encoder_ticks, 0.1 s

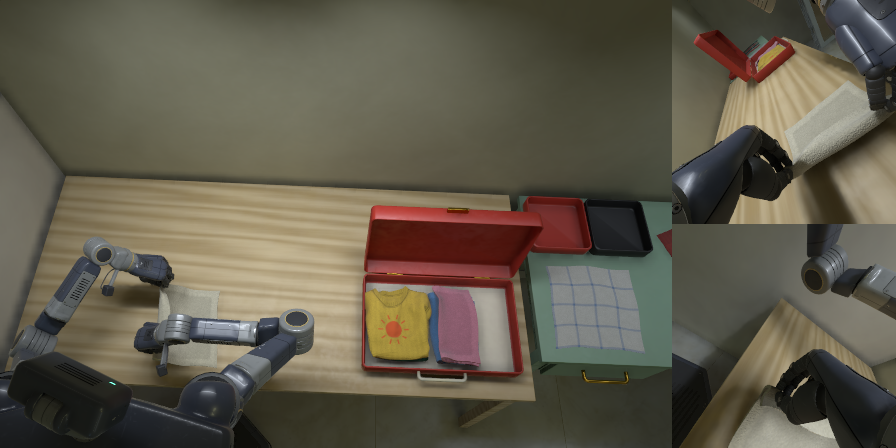R joints 34 63 -105 117 57 -53 4, 293 38 878, 0 0 -100, 12 99 0, 0, tips 16 44 122, 20 60 125, 4 59 125, -13 54 122, -28 55 109. L joints 27 49 -57 78 72 -85 -55, 494 51 889, 0 0 -100, -2 100 0, 0, tips 15 -43 122, 20 -58 125, 4 -55 124, -13 -52 121, -28 -53 109. Torso joints 587. Base. Camera -108 -444 2450, 46 -2 -89, 0 -100 3
2437,2762,852,3379,2694,1443,2093,0,16,44,122,20,60,125,4,59,125,-13,54,122,-28,55,109,2352,2603,1405,2935,2862,1086,1421,0,15,-43,122,20,-58,125,4,-55,124,-13,-52,121,-28,-53,109,587,0,0,2048

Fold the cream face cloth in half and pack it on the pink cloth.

2392,2736,855,3344,2661,1448,2110,0,19,67,110,20,43,118,4,50,121,-13,54,122,-28,56,109,2379,2586,1402,2926,2858,1083,1383,0,19,-68,109,20,-39,117,5,-50,122,-13,-52,121,-28,-53,109,587,0,0,2048
